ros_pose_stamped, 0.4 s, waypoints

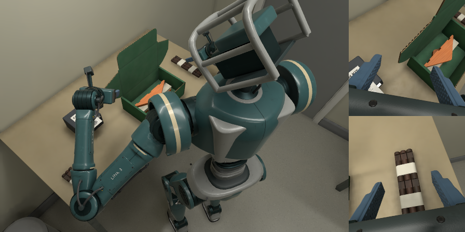R 557 -124 96, 62 35 -70, 50 -87 0, 77. L 343 352 232, 67 -31 -68, -43 -90 -1, 80. Base. Camera -313 366 973, 51 -24 -82, -36 -93 5
right_pose: {position: {x: 0.5570, y: -0.1240, z: 0.0957}, orientation: {x: -0.892, y: -0.237, z: -0.372, w: 0.099}}
right_gripper: {position: 0.0770}
left_pose: {position: {x: 0.3431, y: 0.3524, z: 0.2321}, orientation: {x: 0.893, y: -0.203, z: 0.393, w: 0.086}}
left_gripper: {position: 0.0802}
base: {forward: 0.0000, left: 0.0000, turn_left: 0.000}

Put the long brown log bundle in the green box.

right_pose: {position: {x: 0.5744, y: -0.1074, z: 0.0151}, orientation: {x: -0.892, y: -0.237, z: -0.373, w: 0.099}}
right_gripper: {position: 0.0762}
left_pose: {position: {x: 0.3431, y: 0.3525, z: 0.2319}, orientation: {x: 0.893, y: -0.203, z: 0.393, w: 0.086}}
base: {forward: 0.0000, left: -0.0001, turn_left: 0.000}
